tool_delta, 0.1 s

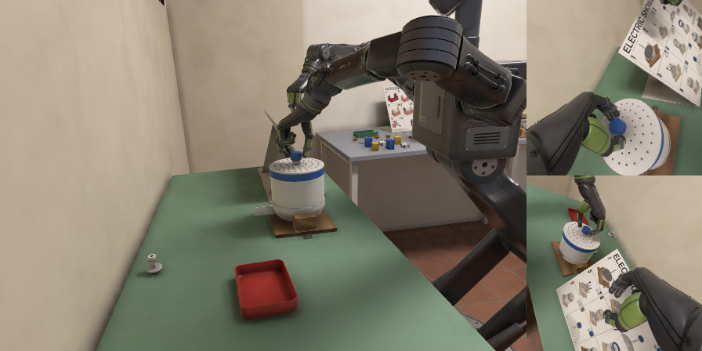R 128 185 1247, 0 100 -1, -74 -1 -67, 32, tips 15 23 124, 23 70 125, 6 70 125, -10 40 66, -22 39 59. L 75 250 960, -1 100 0, 83 1 -56, 36, tips 15 -21 124, 24 -73 125, 6 -73 125, -10 -40 66, -22 -39 59. Base. Camera 457, -2 31 95, 100 7 0

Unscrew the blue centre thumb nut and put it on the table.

R500500500500500500501t500500500i500500500m500500500r500500500l500500499 L499499500500500536499t500501500i500500500m500500500r500500500l500500500 B500500500
